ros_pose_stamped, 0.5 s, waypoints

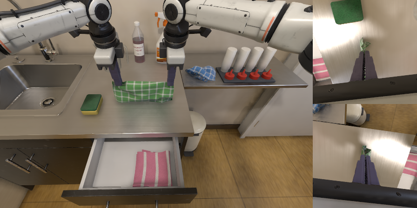R 602 -54 1031, 17 0 -98, -98 -1 -17, 3. L 602 147 1030, 17 0 -98, 98 0 17, 3. Base. Head 0 46. Camera 151 0 1371, 70 0 -72, 0 -100 0
right_pose: {position: {x: 0.6025, y: -0.0541, z: 1.0307}, orientation: {x: -0.707, y: 0.702, z: -0.061, w: 0.061}}
right_gripper: {position: 0.0025}
left_pose: {position: {x: 0.6023, y: 0.1475, z: 1.0304}, orientation: {x: 0.704, y: 0.705, z: 0.061, w: 0.062}}
left_gripper: {position: 0.0029}
base: {forward: 0.0000, left: 0.0000, turn_left: 0.000}
head: {pan: 0.001, tilt: 0.801}

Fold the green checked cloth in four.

right_pose: {position: {x: 0.5775, y: -0.0541, z: 1.0157}, orientation: {x: -0.707, y: 0.702, z: -0.058, w: 0.058}}
right_gripper: {position: 0.0032}
left_pose: {position: {x: 0.5773, y: 0.1475, z: 1.0154}, orientation: {x: 0.705, y: 0.705, z: 0.057, w: 0.053}}
left_gripper: {position: 0.0041}
base: {forward: 0.0002, left: 0.0000, turn_left: 0.000}
head: {pan: 0.001, tilt: 0.799}
